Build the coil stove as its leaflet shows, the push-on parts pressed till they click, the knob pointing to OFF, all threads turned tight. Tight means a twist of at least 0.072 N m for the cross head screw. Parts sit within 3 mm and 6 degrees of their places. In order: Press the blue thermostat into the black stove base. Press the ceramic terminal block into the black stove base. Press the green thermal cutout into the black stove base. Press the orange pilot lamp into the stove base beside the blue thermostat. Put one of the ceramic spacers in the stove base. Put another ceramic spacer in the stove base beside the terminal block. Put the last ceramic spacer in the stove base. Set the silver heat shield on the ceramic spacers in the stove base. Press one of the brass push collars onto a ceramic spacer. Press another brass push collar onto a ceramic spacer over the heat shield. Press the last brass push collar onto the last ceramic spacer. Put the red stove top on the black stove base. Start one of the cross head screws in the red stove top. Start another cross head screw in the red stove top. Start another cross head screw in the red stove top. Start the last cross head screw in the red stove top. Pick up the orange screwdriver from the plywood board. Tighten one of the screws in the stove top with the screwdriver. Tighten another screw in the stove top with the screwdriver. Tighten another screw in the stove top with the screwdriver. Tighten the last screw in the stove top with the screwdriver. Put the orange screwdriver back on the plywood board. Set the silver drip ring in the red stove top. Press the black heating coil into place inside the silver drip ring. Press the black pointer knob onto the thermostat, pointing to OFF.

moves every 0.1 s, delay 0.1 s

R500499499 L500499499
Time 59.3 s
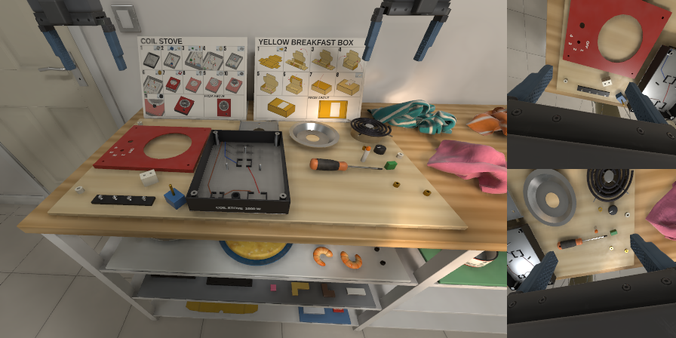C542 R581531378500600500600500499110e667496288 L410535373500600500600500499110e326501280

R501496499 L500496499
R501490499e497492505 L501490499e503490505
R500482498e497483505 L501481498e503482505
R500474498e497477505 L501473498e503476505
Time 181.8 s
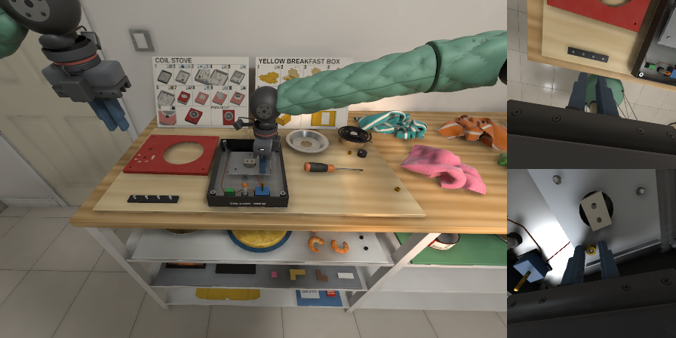C542 R509610372500600500519500598022e626519342 L428557345500599514600500498015e319540287

hold
R501499499
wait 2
R501491499
R502481499e499492498
R505467500e502486494
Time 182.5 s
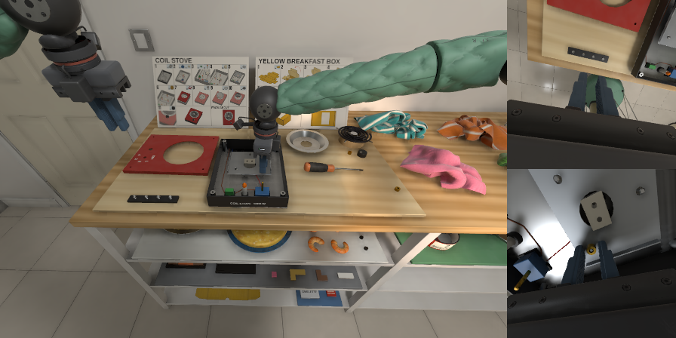C542 R509608372500600500519500598022e627518341 L428557345500599514600500498015e319540287

R511461502500502500500e508485490
R526469508500515500500e518489485
R541483513500528500500e527496481
R553493518500536500500e532501478
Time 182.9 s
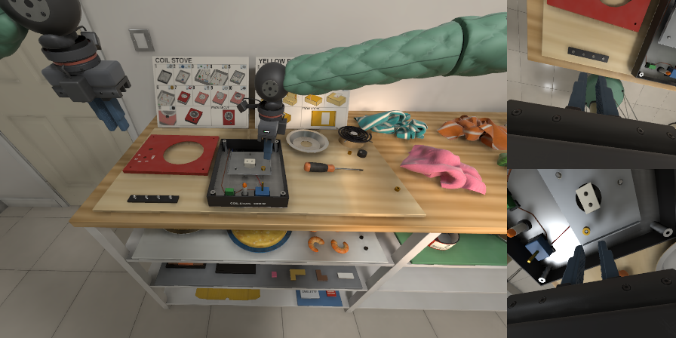C542 R516596375500600500533500595022e635512334 L428557345500599514600500498015e319540288

R558498520500537500503e533504477
R561498521500539500500e533505475
R562498521500539500500e531506475
R561499520500538500500e527506477
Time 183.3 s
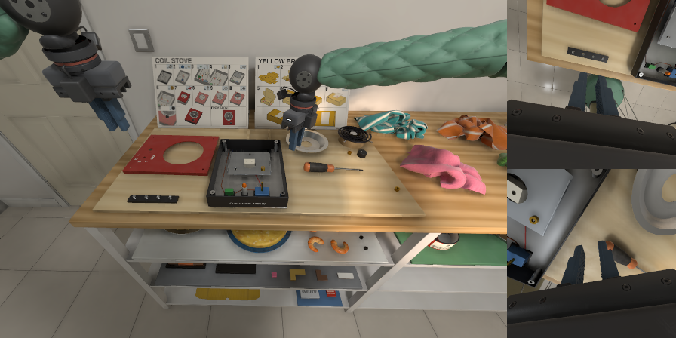C542 R539595383499600500577500564025e650513322 L428557345500599514600500498015e318540287

R562499521500538499500e525506478
R561499520500538499500e522507480
R561499521500539500500e521508480
R562499521501539500500e517506482
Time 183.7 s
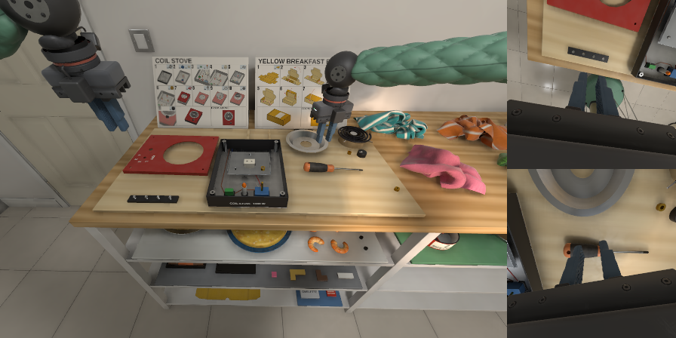C542 R565595393500600500599500512025e661515310 L427557345500599514600500498015e318540287

R559499520500536499500
R549501516500531499500
R537505512500524500500
R521511506501514500500
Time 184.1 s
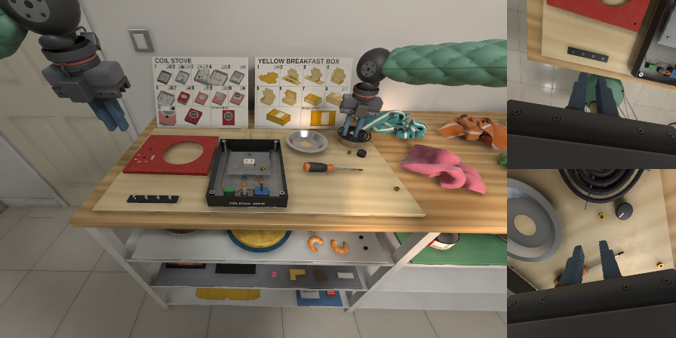C542 R587595401500600500593500463025e667518304 L427557345500599514600500498015e318540287

R508514502e497504506
R501510500e495502508
hold
R500499498
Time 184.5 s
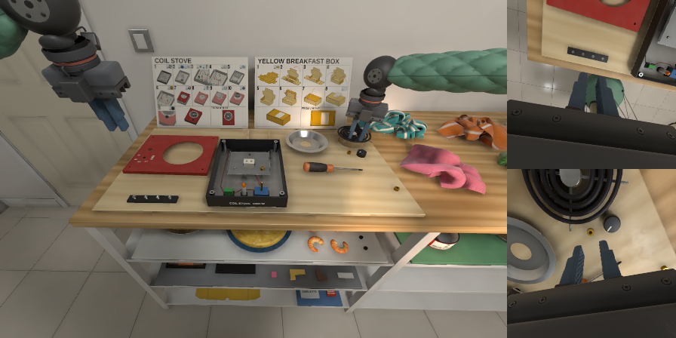C542 R591600402500600500590500456025e668519304 L427557345500599514600500498015e318540287

hold
hold
hold
R499499499
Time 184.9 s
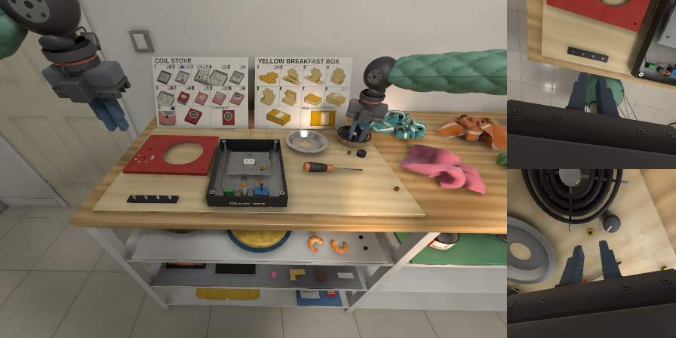C542 R591600402500600500590500456025e668519303 L427557345500599514600500498015e318540287

hold
R499498499
hold
hold
